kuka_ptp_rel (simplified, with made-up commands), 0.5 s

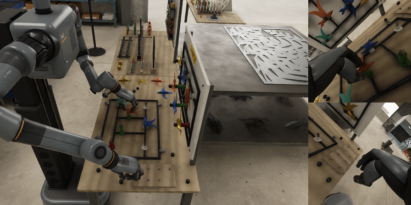R joints -31 90 -17 115 32 -13 47, 421 -442 131, 2 0 -100, 99 17 2, 26, tips 16 25 124, 25 68 125, 6 68 124, -13 40 66. L joints -3 27 -62 115 -27 -74 69, 376 37 78, 4 3 -100, -100 1 -4, 26, tips 16 -25 123, 25 -68 125, 6 -68 125, -13 -41 58. Torso joints 774. Base. Camera 485 -966 913, 3 79 -62, 100 -1 4

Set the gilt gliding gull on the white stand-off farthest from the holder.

R: PTP_REL {A1 0.00, A2 -0.19, A3 0.05, A4 0.11, A5 -0.21, A6 -0.24, A7 0.02}
R: GRIP(26.6)
L: PTP_REL {A1 -0.96, A2 7.04, A3 2.09, A4 8.82, A5 4.53, A6 0.86, A7 -4.89}
L: GRIP(27.8)
L: SET_thumb({thumb_x 0.9, thumb_y 1.2, thumb_z 0.0})
L: SET_ring({ring_x 0.2, ring_y 0.9, ring_z 5.3})
